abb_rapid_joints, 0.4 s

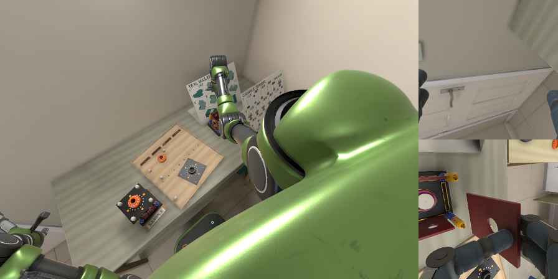R joints 31 42 65 2 -105 149, 540 -537 244, -59 -1 -80, -80 -2 59, 0, tips 0 15 130, 12 27 148, -12 27 148. L joints 25 0 130 0 -109 -1, 524 426 302, 80 37 -47, -43 -20 -88, 126, tips 0 75 145, 12 -74 147, -12 -74 147. Torso joints 689. Base. Head -40 57. Camera 88 -46 901, 42 -34 -84, -64 -77 0
T_ROB_R: MoveAbsJ [30.6,42.5,65.2,2.2,-104.6,148.8], vmax, fine, tool0;
T_ROB_R: g_MoveTo 0.0;
T_ROB_R: Set_thumb [0.0,14.8,130.2];
T_ROB_R: Set_index [11.5,26.9,148.1];
T_ROB_R: Set_middle [-11.5,26.7,147.7];
T_ROB_L: MoveAbsJ [25.3,0.1,130.4,0.4,-108.6,-0.6], vmax, fine, tool0;
T_ROB_L: g_MoveTo 126.1;
T_ROB_L: Set_thumb [0.0,75.2,145.4];
T_ROB_L: Set_index [11.5,-74.1,146.5];
T_ROB_L: Set_middle [-11.5,-74.1,146.5];
Set_torso [689.0];
Set_base [0.0,0.0,0.0];
Set_head [-39.5,57.3];

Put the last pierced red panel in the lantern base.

T_ROB_R: MoveAbsJ [31.7,42.2,52.8,2.1,-91.8,149.8], vmax, fine, tool0;
T_ROB_R: Set_thumb [0.0,16.7,129.1];
T_ROB_R: Set_index [11.5,23.2,147.4];
T_ROB_R: Set_middle [-11.5,22.0,146.7];
T_ROB_L: MoveAbsJ [25.3,0.1,130.4,0.3,-108.6,-0.5], vmax, fine, tool0;
Set_base [-0.1,0.0,0.0];
Set_head [-39.4,57.1];
